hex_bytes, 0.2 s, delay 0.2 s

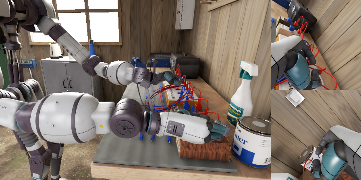R 226 244 411, 82 22 53, 55 -1 -84, 6, tips 24 40 133, 27 77 135, 9 55 92. L 265 268 881, 91 35 -22, -24 0 -97, 6, tips 24 -40 133, 26 -77 135, 8 -56 97. Base. Camera 377, 0 33 94, 100 0 0

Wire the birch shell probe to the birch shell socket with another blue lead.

83378A74486E6AE732F897FF80C7F98057F17FA80080080083F6FB68D76D6F9948F8D8057E77FA80781A7FA8018037D9800800800
